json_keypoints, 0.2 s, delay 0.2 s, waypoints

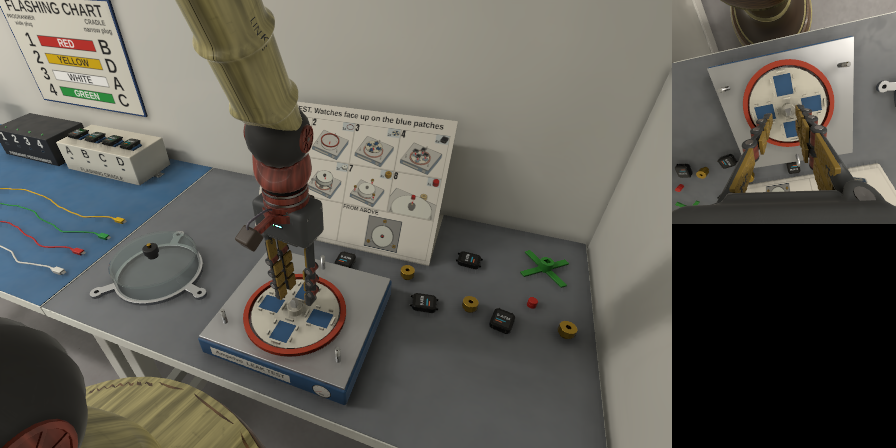R 416 88 892, 0 0 -100, -6 100 0, 38. Base. Camera 66 -241 1393, 65 45 -61, 56 -83 -3
{"arm": {"points": [415.2, 87.3, 1011.5, 417.2, 58.7, 891.5, 414.0, 116.4, 891.6]}, "base": [0.0, 0.0, 0.000]}

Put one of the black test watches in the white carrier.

{"arm": {"points": [441.0, 50.3, 1030.6, 443.0, 13.5, 910.6, 438.4, 87.1, 910.6]}, "base": [0.1, 0.0, 0.000]}
